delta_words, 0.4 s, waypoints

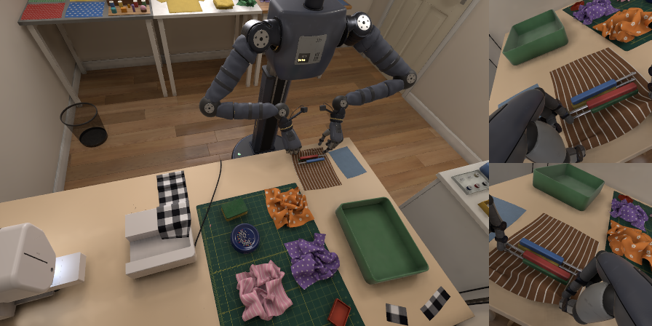R 319 895 729, 29 95 9, 31 0 -95, 0, tips 15 37 125, 17 50 125, 7 45 63, -10 43 56, -22 42 51. L 459 896 766, -30 95 -7, -26 -1 97, 21, tips 15 -22 124, 15 -73 126, 7 -44 74, -10 -41 65, -21 -39 59. Base. Camera 1677, 6 81 58, 100 -8 0

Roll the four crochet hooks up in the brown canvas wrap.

Rt502517494i503485494m500500500r500500500l500500500 L left 1 down 2 away 1 tipaway 1 close 1t499500500i500501499m500500500r500501500l500500500 B500500500
